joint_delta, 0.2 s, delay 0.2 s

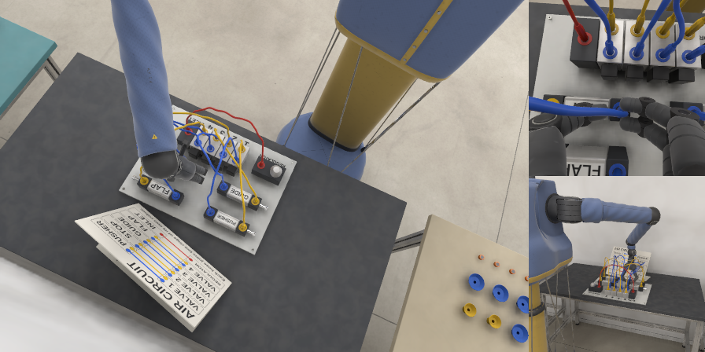R joints 87 38 -125 85 -69 13 39, 690 -365 66, -34 -5 -94, -13 99 -1, 15, tips 0 -24 159, 15 13 157, -15 15 156. Torso joints 923. Base. Camera 977 -18 1251, -33 -9 -94, -53 84 10

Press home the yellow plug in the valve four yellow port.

R499497500500500499502515t500497499i500513503m500510504 B500500500
